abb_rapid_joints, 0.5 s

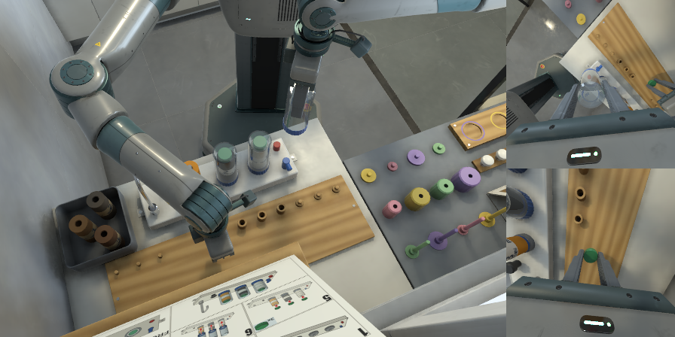R joints 94 23 -98 77 95 -84 121, 710 -131 69, 1 0 -100, 93 38 1, 33. L joints 127 24 -99 117 -58 82 164, 444 50 285, 0 0 -100, 97 -24 0, 58. Torso joints 593. Base. Camera 933 -56 964, -43 1 -90, -1 100 1
T_ROB_R: MoveAbsJ [94.0,23.4,-98.4,77.1,94.5,-83.8,121.0], vmax, fine, tool0;
T_ROB_R: g_MoveTo 33.2;
T_ROB_L: MoveAbsJ [126.6,24.0,-98.7,117.1,-57.5,81.8,164.3], vmax, fine, tool0;
T_ROB_L: g_MoveTo 57.7;
Set_torso [593.4];
Set_base [0.0,0.0,0.0];

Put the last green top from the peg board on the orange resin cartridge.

T_ROB_R: MoveAbsJ [103.0,34.4,-94.9,97.8,100.8,-91.0,130.8], vmax, fine, tool0;
T_ROB_R: g_MoveTo 25.3;
T_ROB_L: g_MoveTo 45.5;
Set_base [0.0,0.1,0.0];
